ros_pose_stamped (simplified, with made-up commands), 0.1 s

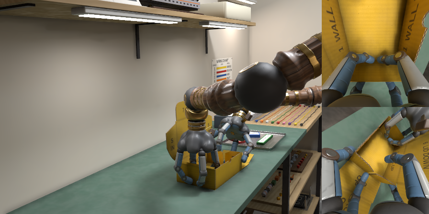R 698 -39 50, 8 76 -64, 100 -8 2, 150, tips 0 -87 179, 50 0 179, -3 82 179, -38 -7 180. L 703 179 22, 0 0 -100, -75 -66 0, 28, tips 0 21 173, 19 2 172, -1 -27 173, -27 -1 173. Base. Camera 202 1202 472, 52 -84 -17, -85 -53 -3
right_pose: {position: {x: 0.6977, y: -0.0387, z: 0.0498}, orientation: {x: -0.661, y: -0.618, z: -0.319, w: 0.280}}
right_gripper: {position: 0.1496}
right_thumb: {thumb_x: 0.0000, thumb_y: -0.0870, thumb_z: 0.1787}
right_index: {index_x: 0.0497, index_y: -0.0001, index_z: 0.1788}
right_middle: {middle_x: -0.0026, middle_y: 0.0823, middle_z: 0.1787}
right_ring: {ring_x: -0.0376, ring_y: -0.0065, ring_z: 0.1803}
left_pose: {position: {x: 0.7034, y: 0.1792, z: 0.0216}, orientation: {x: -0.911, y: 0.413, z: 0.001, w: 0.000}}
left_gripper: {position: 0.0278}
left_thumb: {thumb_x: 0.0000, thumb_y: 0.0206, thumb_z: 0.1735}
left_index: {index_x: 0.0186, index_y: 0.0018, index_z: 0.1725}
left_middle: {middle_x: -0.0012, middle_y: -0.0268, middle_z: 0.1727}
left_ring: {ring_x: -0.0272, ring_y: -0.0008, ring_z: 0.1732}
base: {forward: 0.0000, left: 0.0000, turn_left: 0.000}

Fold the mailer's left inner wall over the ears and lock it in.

right_pose: {position: {x: 0.6971, y: -0.0382, z: 0.0464}, orientation: {x: -0.659, y: -0.618, z: -0.322, w: 0.283}}
right_gripper: {position: 0.1357}
right_thumb: {thumb_x: 0.0000, thumb_y: -0.0856, thumb_z: 0.1788}
right_index: {index_x: 0.0500, index_y: -0.0003, index_z: 0.1787}
right_middle: {middle_x: -0.0021, middle_y: 0.0785, middle_z: 0.1790}
right_ring: {ring_x: -0.0496, ring_y: -0.0057, ring_z: 0.1827}
left_pose: {position: {x: 0.7037, y: 0.1797, z: 0.0214}, orientation: {x: -0.911, y: 0.413, z: 0.001, w: 0.000}}
left_gripper: {position: 0.0677}
left_thumb: {thumb_x: 0.0000, thumb_y: 0.0466, thumb_z: 0.1785}
left_index: {index_x: 0.0466, index_y: -0.0002, index_z: 0.1785}
left_middle: {middle_x: -0.0003, middle_y: -0.0428, middle_z: 0.1777}
left_ring: {ring_x: -0.0422, ring_y: 0.0002, ring_z: 0.1782}
